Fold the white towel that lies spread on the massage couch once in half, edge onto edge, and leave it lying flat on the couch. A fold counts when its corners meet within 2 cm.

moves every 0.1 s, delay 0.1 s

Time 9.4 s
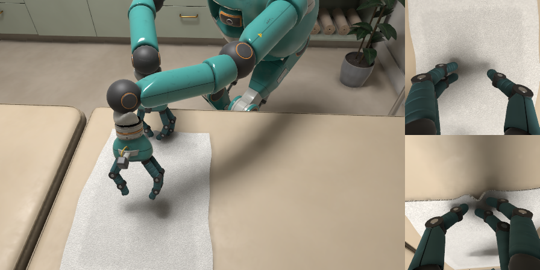C547 R467676415502599484599496488020t500484647i512533647m488511648e459613499 L464664357504593464401508509053t500536646i512465647m488465647e522617421

R500504501t500507497i500496500m500492497
Rt500520491i500485497m500483492
Rt500531482i500476493m500474485
Rt500531480i500474491m500474484
R499502500t500522485i500480493m500478487
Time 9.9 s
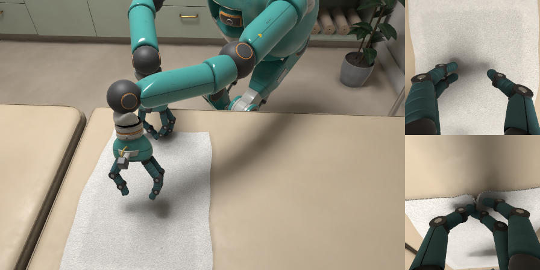C547 R467677415502599484599496488000t500499641i512522644m488501644e459613499 L464664357504593464401508509053t500536646i512465647m488465647e522617421

Rt500518489m500480489
Ri500486495
Rt500518488i500486495m500480489
Rt500519487i500485495m500479488
R500499501m500478488
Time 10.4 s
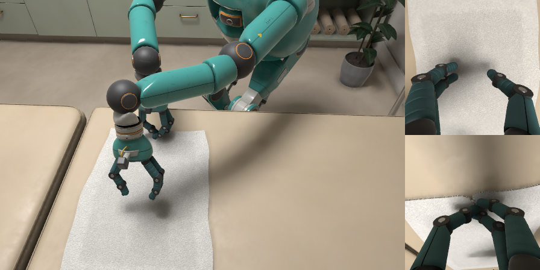C547 R467677415502599484599496488000t500503640i512516643m488499644e459613499 L464664357504593464401508509053t500536646i512465647m488465647e522617421

R500496503t500520486m500478487
R499494506t500516489i500490496m500481489
R500493511t500516489
R500494516
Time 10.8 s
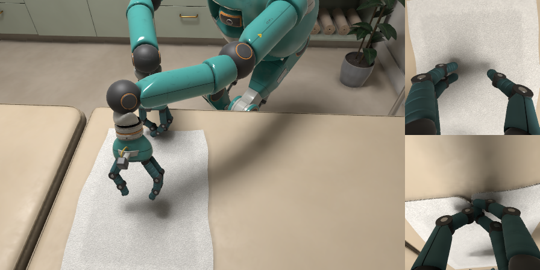C547 R467675416502599484599496488000t500508637i512509641m488493642e456612500 L464664357504593464401508509053t500536646i512465647m488465647e522617421

R500496517t500516488i500489495
R501498513t500517488
R501499507i500488495
Rt500515489m500487490
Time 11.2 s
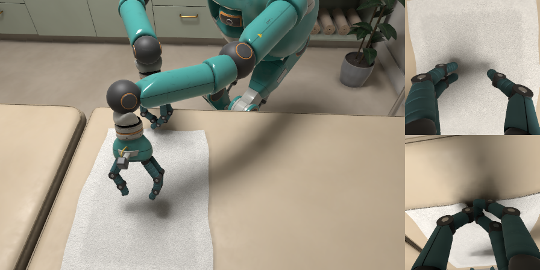C547 R467673423502599484599496488000t500509638i512509642m488493642e446611505 L464664357504593464401508509053t500536646i512465647m488465647e522617421

Ri500487495
R500500500t500510492i500490496m500490493
Rt500508494i500492497m500492495
Rt500503498i500495499m500494497
R500497500t500499499i500499500m500500499
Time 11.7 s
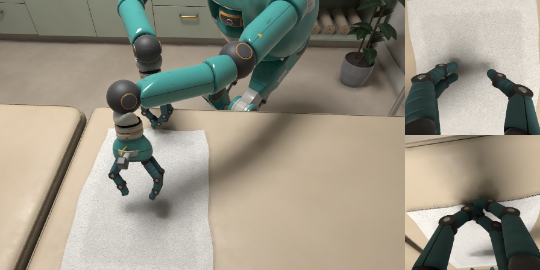C547 R467673423502599484599496488000t500510638i512510643m488494642e446611505 L464664357504593464401508509053t500536646i512465647m488465647e522617421

R500493500t500482504i500510502m500517503
R500490499t500463507i500520504m500527505
R500489498t500463506i500522504m500534505
R500489497t500469506
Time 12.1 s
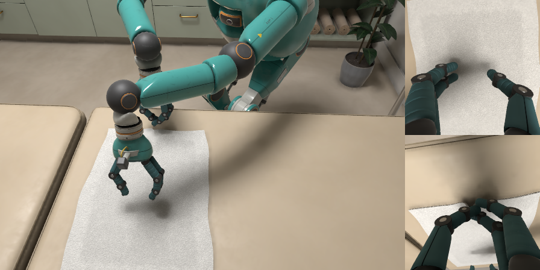C547 R467671423502599484599496488000t500502638i512517645m488497641e446610505 L464664357504593464401508509053t500536646i512465647m488465647e522617421

R500490496t500483501i500507500m500522502
R500492495
R500494494t500495501m500504500
R499496493
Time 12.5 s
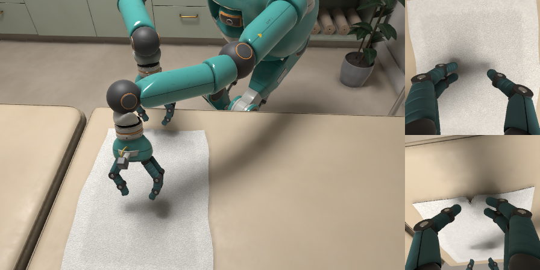C547 R467667421502599484599496489045t500469644i512532647m488530647e448608504 L464664357504593464401508509053t500536646i512465647m488465647e522617421

R500498494t500499500i500499500
R500500495m500500499
R500500496t500501500
R500500497
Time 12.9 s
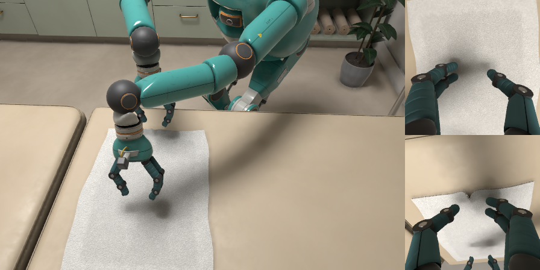C547 R467666419502599484599496489047t500467645i512532647m488531647e451608502 L464664357504593464401508509053t500536646i512465647m488465647e522617421

hold
hold
Rt500498500i500502500m500502500
R498506497501500500500t500497500
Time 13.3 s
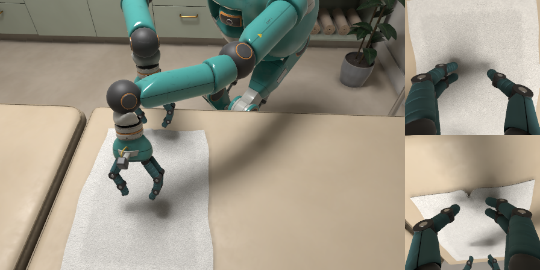C547 R467666418502599484599496489046t500468645i512531647m488531647e452608501 L464664357504593464401508509053t500536646i512465647m488465647e522617421

R496516492502499500500
R497521492502499500500
R498520495502500500500
R499515498
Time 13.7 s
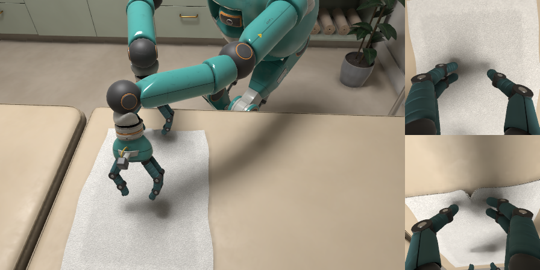C547 R466672416502599486599496489051t500465645i512533647m488533647e458610499 L464664357504593464401508509053t500536646i512465647m488465647e522617421

R500510499
R499506499
R500505499
R500505499
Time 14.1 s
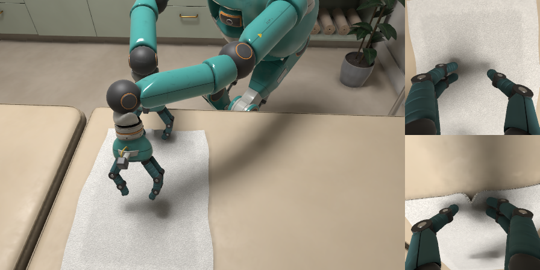C547 R466676415502599487599496489051t500465645i512533647m488533647e462613498 L464664357504593464401508509053t500536646i512465647m488465647e522617421

R500505499
hold
Rt500500501i500501501
hold
hold
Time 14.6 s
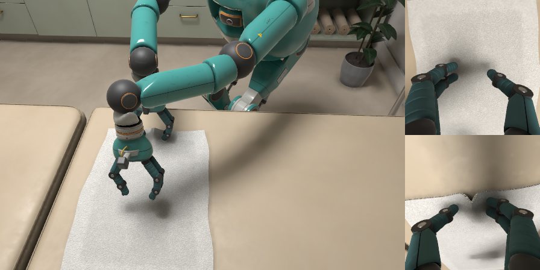C547 R466676415502599487599496489051t500465645i512533646m488533647e463613497 L464664357504593464401508509053t500536646i512465647m488465647e522617421

hold
Rt500505500i500496501m500495500
hold
R500504500t500505500i500495500
Rt500505500i500495500m500495500
Rt500505500i500495500m500495500
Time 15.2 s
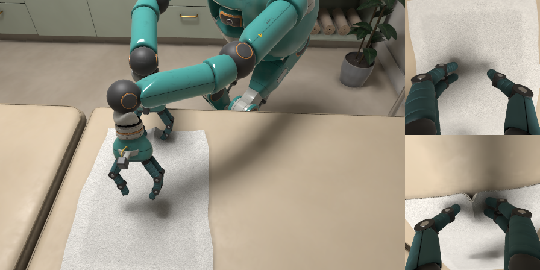C547 R466676415503599487599496489044t500469646i512531647m488528647e463613497 L464664357504593464401508509053t500536646i512465647m488465647e522617421

Rt500505500i500495500m500495500
Rt500505500i500495500m500495500
Rt500505500i500495500m500495500
Rt500505500m500495500
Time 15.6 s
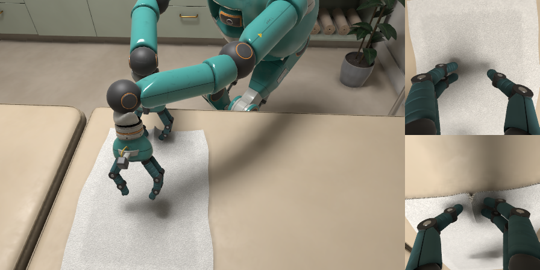C547 R466676415503599487599496489034t500474646i512528646m488523647e463613497 L464664357504593464401508509053t500536646i512465647m488465647e522617421

Rt500505500i500495500m500495500
Rt500505500m500495500
Rt500505500i500495500m500495500
Rt500505500m500495500
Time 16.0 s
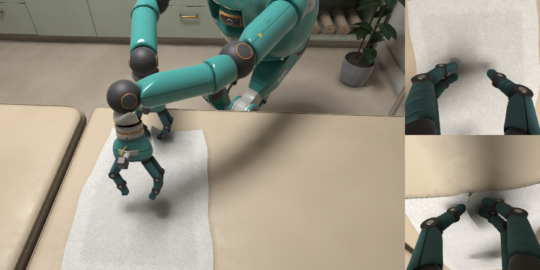C547 R466676415503599487599496489025t500479646i512525646m488517647e463613497 L464664357504593464401508509053t500536646i512465647m488465647e522617421

Rt500505500i500496500m500495500
Rt500505500i500496500m500495500
Rt500505500m500495500
Rt500505500i500496501m500495500
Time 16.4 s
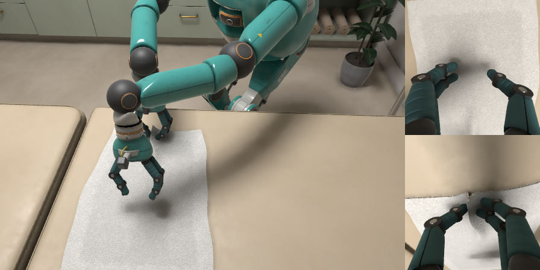C547 R466676415502599487599496489016t500484646i512522646m488513647e463613497 L464664357504593464401508509053t500536646i512465647m488465647e522617421

Rt500505500i500496501m500494500
Rt500506500m500494500
Rt500506499i500495500m500493499
Rt500502499i500494500m500492499
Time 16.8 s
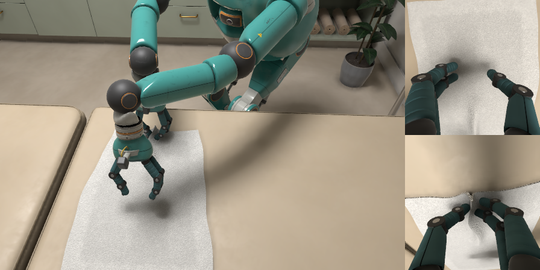C547 R466676415503599487599496489011t500487647i512520647m488510648e463613497 L464664357504593464401508509053t500536646i512465647m488465647e522617421

Rt500501499m500494499
Rt500512495i500492497m500490495
R499504501t500525488i500483493m500481490
Rt500535478i500475488m500473483
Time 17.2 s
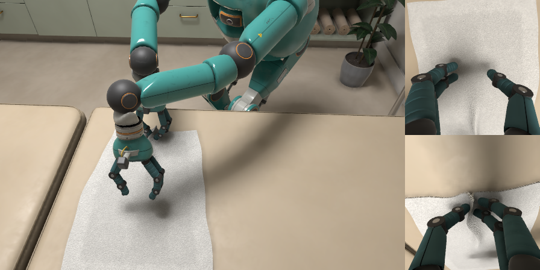C547 R466676415503599487599496489006t500489646i512517646m488507648e463613497 L464664357504593464401508509053t500536646i512465647m488465647e522617421

Rt500533478i500476489m500472483
R500503500i500481491
R500504500m500472484
hold
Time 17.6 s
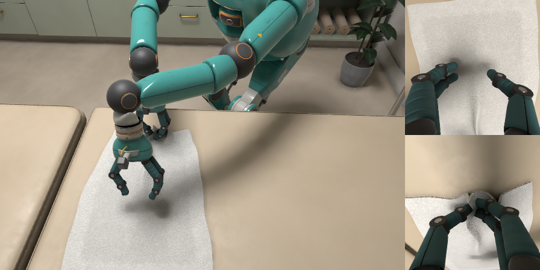C547 R466677415502599487599496489000t500493644i512510644m488507647e463613497 L464664357504593464401508509053t500536646i512465647m488465647e522617421

hold
R500504501
hold
hold
R500502507
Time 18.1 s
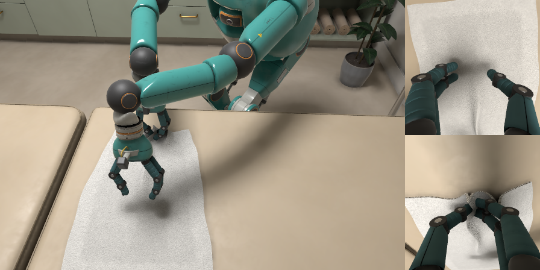C547 R466677415502599487599496489000t500493644i512510644m488507647e463613497 L464664357504593464401508509053t500536646i512465647m488465647e522617421

R501500515
R500499526
R500498534
R500497540
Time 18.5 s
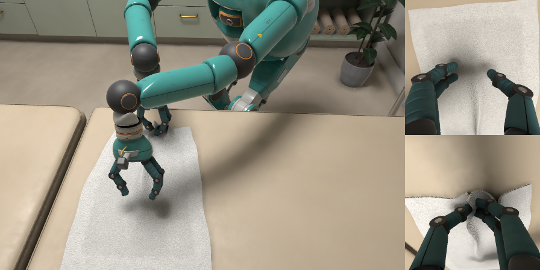C547 R466676420502599487599497489000t500493644i512510644m488507647e452614502 L464664357504593464401508509053t500536646i512465647m488465647e522617421

R501497543
R502498545e465498530
R502499544501499499500e470497529
R501499539
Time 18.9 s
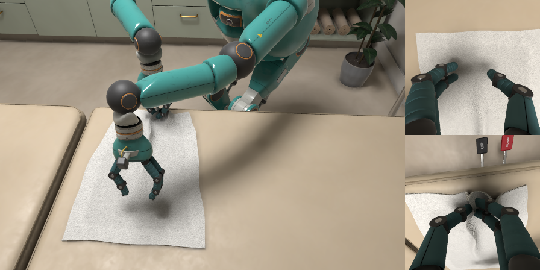C547 R466675441501599486599497489000t500493644i512510644m488507647e431613518 L464664357504593464401508509053t500536646i512465647m488465647e522617421

R501500533
R501500525t500530480
R501499517
R501500509
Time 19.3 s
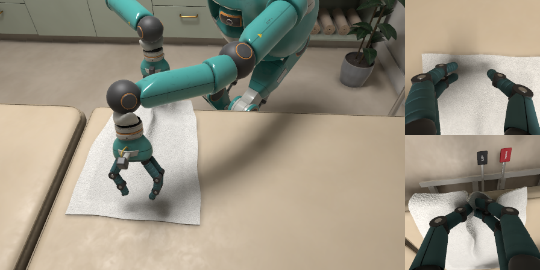C547 R465675453502599487599497490000t500493644i512510644m488507647e425613525 L464664357504593464401508509053t500536646i512465647m488465647e522617421

hold
R500500500
hold
hold
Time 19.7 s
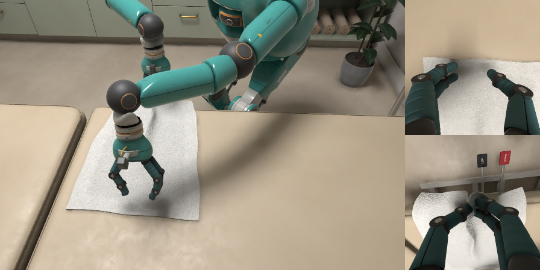C547 R466674455502599487599496490000t500493644i512510644m488507647e424613526 L464664357504593464401508509053t500536646i512465647m488465647e522617421

hold
hold
hold
hold
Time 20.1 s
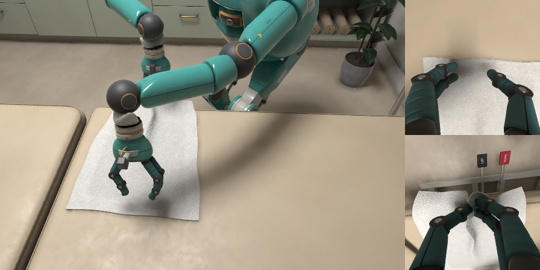C547 R466674455502599487599496490000t500493644i512510644m488507647e424613526 L464664357504593464401508509053t500536646i512465647m488465647e522617421

hold
L497503500
L489511501498502500500
L482519503496504500500
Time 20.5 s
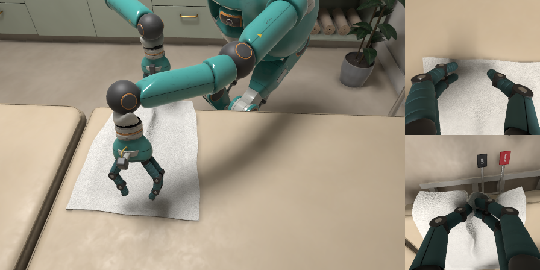C547 R466674455502599487599496490000t500493644i512510644m488507647e424613526 L463665357504593464401508509053t500536646i512465647m488465647e521617421

L484522503496504500500
L489519501497502500500
L495514500498501500500
L497509500
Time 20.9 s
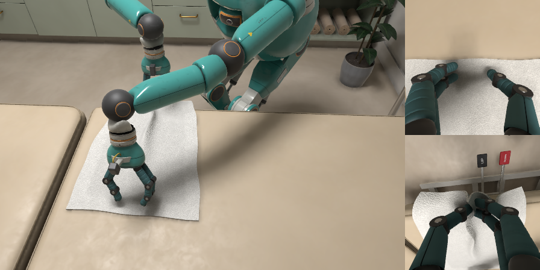C547 R466674455502599487599496490000t500493644i512510644m488507647e424613526 L457673358503591459401509512053t500536646i512465647m488465647e515618426

L500506499
L500504499
L500504498
L500504498
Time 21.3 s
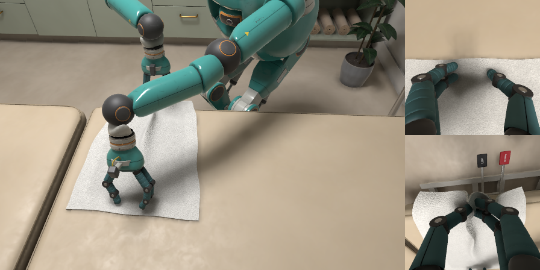C547 R466674455502599487599496490000t500493644i512510644m488507647e424613526 L456676357502591458401509513053t500536646i512465647m488465647e514619428

L501504498t500501500
hold
hold
Lt500502500
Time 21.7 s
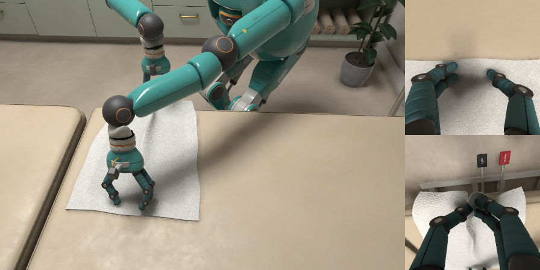C547 R466674455502599487599496490000t500493644i512510644m488507647e424613526 L456676357502591459401508513052t500535645i512465647m488465647e512618429

L502504499
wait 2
Lm500499500
L501504500t500502501
L501505501498500500500
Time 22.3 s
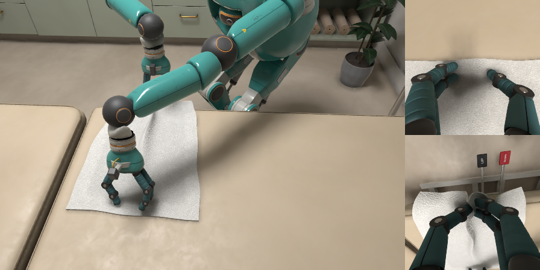C547 R466674455502599487599496490000t500493644i512510644m488507647e424613526 L456677357502591459401508513053t500535645i512465647m488465647e511618430

L502505502498501501500t500503501
L503506501
hold
L501506501500500499500
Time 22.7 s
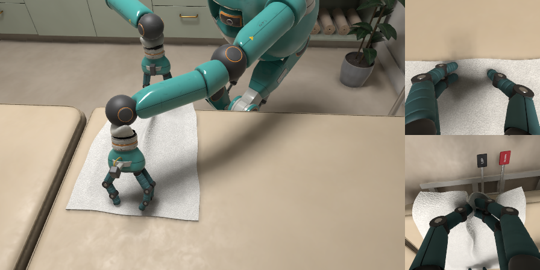C547 R466674455502599487599496490000t500493644i512510644m488507647e424613526 L456676357500590456401507514053t500536645i512465647m488465646e517622425

hold
hold
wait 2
Lt500496500i500505500m500505500
Lt500495500
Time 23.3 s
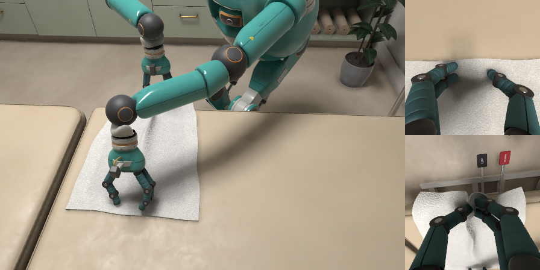C547 R466674455502599487599496490000t500493644i512510644m488507647e424613526 L456676357500590456401507514053t500536645i512465647m488465646e518622425

Li500505500
Lt500495500i500505500m500505500
Lt500495500i500505500m500505500
Lt500495500i500505500
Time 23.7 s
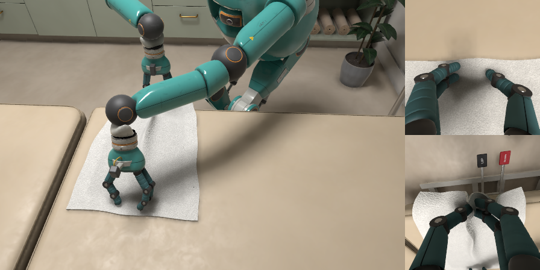C547 R466674455502599487599496490000t500493644i512510644m488507647e424613526 L456676357500590456401507514047t500533645i512470647m488467646e518622425

Lt500495500i500505500m500505500
Lt500495500i500505500m500505500
Lt500495500i500505500
Lt500495500i500505500m500501500
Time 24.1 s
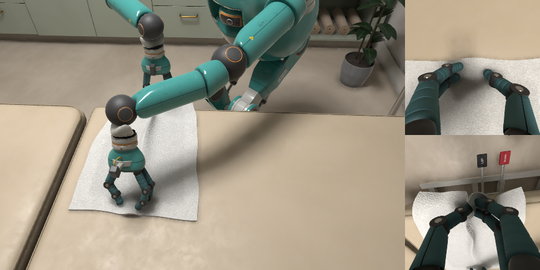C547 R466674455502599487599496490000t500493644i512510644m488507647e424613526 L456676357500590456401507514038t500528645i512476647m488469647e518622425

L501505501t500495500i500505500
Lt500495500i500505500
L501506500t500495500i500506500
Lt500495500i500506500
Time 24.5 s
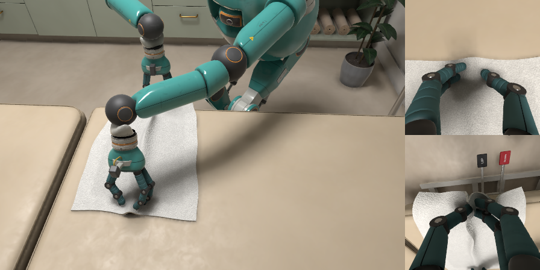C547 R466674455502599487599496490000t500493644i512510644m488507647e424613526 L456676357500590456401507514030t500523645i512481647m488470646e518622425

Lt500495500i500506499
Lt500495500i500507499
Lt500495500i500507499
Lt500494499
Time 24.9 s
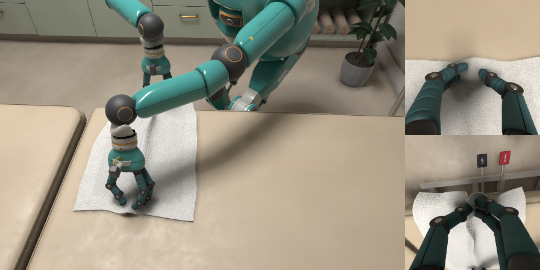C547 R466674455502599487599496490000t500493644i512510644m488507647e424613526 L456676357500590456401507514025t500520646i512485647m488470646e517622425

Lt500499499i500507499
Lt500486494i500511495m500510498
Lt500475488i500520490m500520495
Lt500467481i500527485m500527491
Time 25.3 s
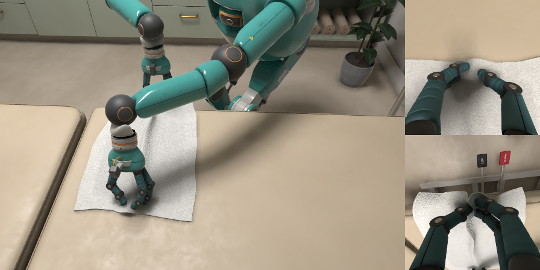C547 R466674455502599487599496490000t500493644i512510644m488507647e424613526 L456677357501590456401507514020t500517645i512488647m488471646e518622425

Lt500475485i500522489
Lt500477486i500522489m500517494
Lt500478486i500523489m500511496
Lt500478486
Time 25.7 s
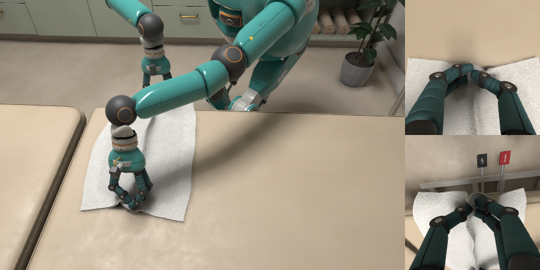C547 R466674455502599487599496490000t500493644i512510644m488507647e424613526 L456677357501590456401508514000t500505641i512494644m488488642e517622425

Lm500512496
Lt500477486i500524488m500512495
hold
Lm500513495
Lt500476485i500525487
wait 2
L501504500t500476484i500526486m500514494
R499499500 L501502500
R499494499500500501500 L501498500500499502500
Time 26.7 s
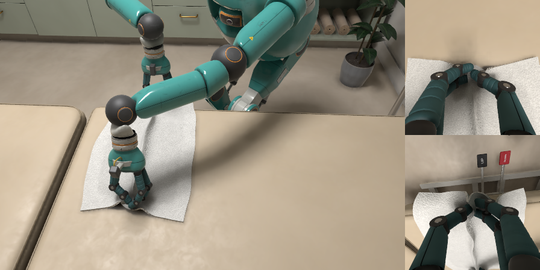C547 R466674455502599487599496490000t500493644i512510644m488507647e424613526 L456677357500590456401507514000t500504642i512494645m488488643e518622425

R500487498500500503500 L501491499500498504500
R500480497500499505500 L501481497500498507500
R500476496501498506500 L501475496500498508500
R499478495501499505500 L502476495499498508500
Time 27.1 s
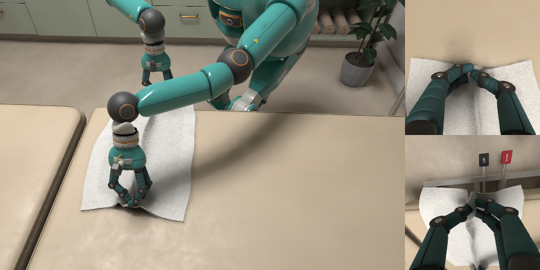C547 R465668454497599487600501491000t500493644i512510644m488507647e426608524 L457671356495589455401500512000t500504642i512494646m488488643e524622420

R499483495500499504500 L501482495500498507500
R499491497 L501491497
hold
L500500500
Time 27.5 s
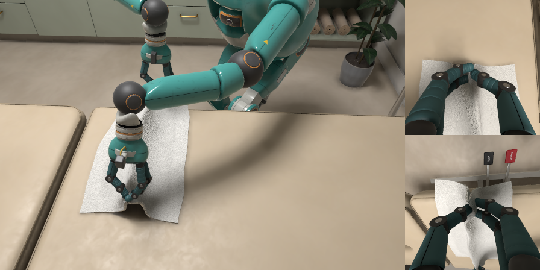C547 R465662453493599487599506492000t500493644i512510644m488507647e427605522 L457665355489589455401493510000t500504642i512494646m488488643e527621418

hold
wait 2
R500493497500500502500 L500492497499499503500
R499484494501499505500e508485491 L500482493499498507500
R498474488501498508500e512478488 L502472487499497511500
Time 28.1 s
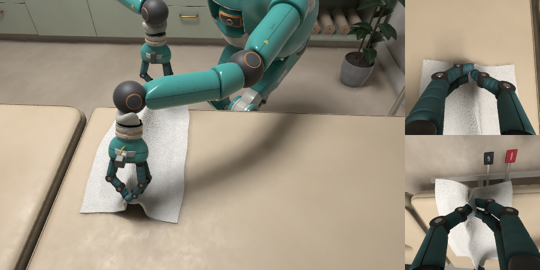C547 R465661452492599487599507492000t500493644i512510644m488507647e427604522 L457664354488588454401492509000t500504642i512494646m488488643e528621418

R497469483501498510500e517476484 L502467482498496513500
R495468478501498510500e520477483 L502465478498496515500t500475484m500514494
R494469475501497511500 L502466475498496516500
R493470472500497511500 L503467472498496516500i500526486
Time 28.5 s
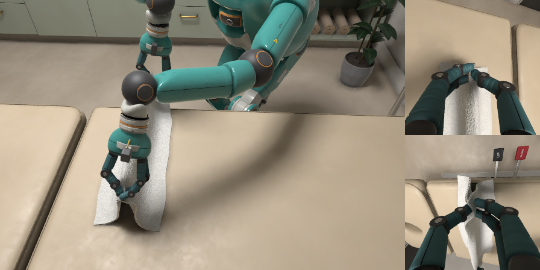C547 R463649445480597488598520495000t500493644i512509644m488507647e434595515 L457650347475584451404474504000t500504642i512495646m488488643e534618414

R493472470500497511500 L503471470498496515500t500475483m500515494
R492477470501498510500 L503476470498496514500
R493482472501498508500 L503481472499497512500
R494487477500498506500 L502487477499498509500
